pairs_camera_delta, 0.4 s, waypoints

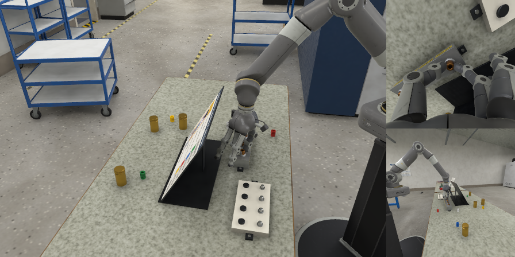R 196 82 1326, 1 85 52, -76 34 -55, 15, tips 0 -21 175, 30 95 176, 0 17 178, -30 108 171. Base. Camera 854, -2 -84 -54

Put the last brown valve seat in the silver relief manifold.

position x=+0 y=+0 z=+0 rotation rx=+0.9 ry=+0.2 rz=-0.4 grip=+9 thumb thumb_x=+0 thumb_y=-5 thumb_z=+0 index index_x=+0 index_y=+0 index_z=-1 middle middle_x=+0 middle_y=+5 middle_z=+0 ring ring_x=+0 ring_y=+1 ring_z=-1 | base forward=+0 left=+0 turn_left=+0.0
